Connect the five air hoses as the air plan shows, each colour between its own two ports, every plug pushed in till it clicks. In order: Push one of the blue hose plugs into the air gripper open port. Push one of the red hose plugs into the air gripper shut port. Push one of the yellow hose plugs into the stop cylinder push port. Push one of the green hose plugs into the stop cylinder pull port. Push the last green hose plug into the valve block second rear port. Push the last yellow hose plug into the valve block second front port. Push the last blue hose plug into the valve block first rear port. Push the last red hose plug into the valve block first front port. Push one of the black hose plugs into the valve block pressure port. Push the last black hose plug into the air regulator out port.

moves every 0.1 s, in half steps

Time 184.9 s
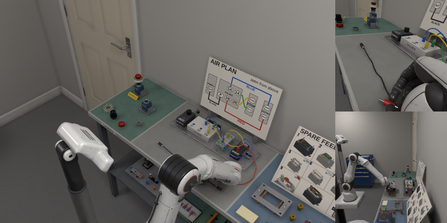C542 R531831500458590508506494600000t524552654i526579656m509561601r486557590l470555581e505709407

Rm500500495r500500496l501501496
Rm500500496r500500496
R499498496t501508497i501492497m500500496r500501496l500501497
R499484496t502513494i502487493m500500496r499501496l500501497
R499466498t502515493i503485492m500500496r499501496l500501497
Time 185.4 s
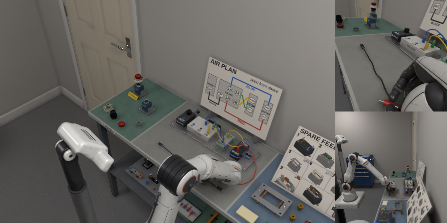C542 R531829499458590507506494600000t524553654i526579656m509562594r486558583l470557576e505709407

R500458500t502511495i502489494m500500496r499501496l500501497
R499464498t502509496i502491495m500501497
R499478498t502511495i502489494m500502498r500502498l500501498
Rt502510496i502490495m500502498l500501499
Rt501507497i501493497r500502499l500501499
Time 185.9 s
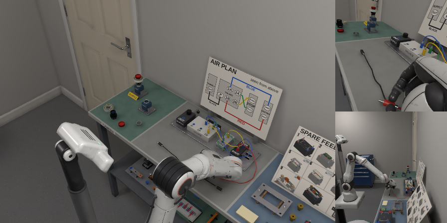C542 R531823499458590507506494600000t524553654i526579656m509564589r486560580l469559572e501707403

Rr499502499
R499494498
R499478498t501506498i501494497
R500456500499500498500
R500434506497500488500
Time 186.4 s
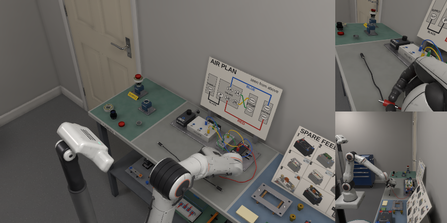C542 R531816500459591507506495600000t524552654i526579657m509564589r485561579l469559572e499706401

R499420513496502480500t502507497i502493496
R495408521495502472500t502508496i502492496
R498404527495502465500t502509496i502490495
R498402527494504464500t502511495
R498400529494504464500i502489494
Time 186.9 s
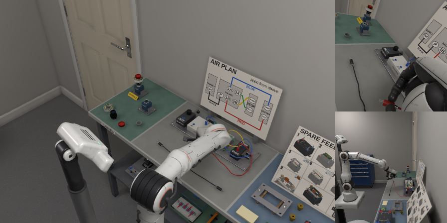C542 R532792506487599503508498600000t524552654i527579657m509564589r485561579l469559572e486704390

R497408531494502464500t502512494
R497412536494502464500
R497424540494504464500
R499432546494504464500
R497440553494504464500
